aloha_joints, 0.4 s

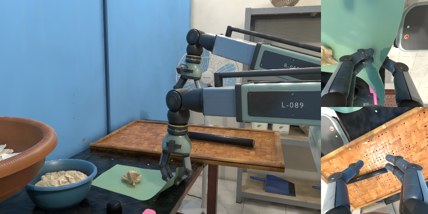R joints 21 104 140 7 -100 1, 586 -338 218, 11 9 -99, 94 -34 7, 50, tips 0 -34 145, 12 33 146, -12 33 146. L joints -21 85 78 -1 -82 14, 526 -9 32, 5 -1 -100, -99 12 -5, 0, tips 0 7 144, 12 -9 146, -12 -9 146. Torso joints 563. Camera 256 807 415, 35 -92 -18, -93 -36 0
[-0.365, 1.478, 0.078, -0.012, -1.428, 0.247, 0.00, 0.000, 0.007, 0.144, 0.012, -0.009, 0.146, -0.012, -0.009, 0.146, 0.358, 1.819, 0.140, 0.126, -1.745, 0.017, 0.39, 0.000, -0.034, 0.145, 0.012, 0.033, 0.146, -0.012, 0.033, 0.146, 0.563]

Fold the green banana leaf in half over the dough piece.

[-0.360, 1.485, 0.078, -0.008, -1.444, 0.229, 0.00, 0.000, 0.006, 0.144, 0.012, -0.008, 0.145, -0.012, -0.008, 0.145, 0.336, 1.799, 0.146, 0.148, -1.738, 0.165, 0.34, 0.000, -0.031, 0.145, 0.012, 0.031, 0.146, -0.012, 0.031, 0.146, 0.563]
